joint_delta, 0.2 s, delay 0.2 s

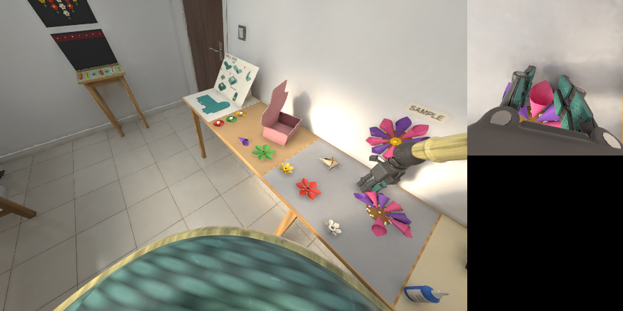R joints 138 40 -2 107 -52 -34 2, 651 -503 805, 1 0 -100, 24 -97 0, 45. Torso joints 602. Base. Camera 127 19 1449, 65 16 -75, 25 -97 0

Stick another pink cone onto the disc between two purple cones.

R497500501499500502500515 B500500500
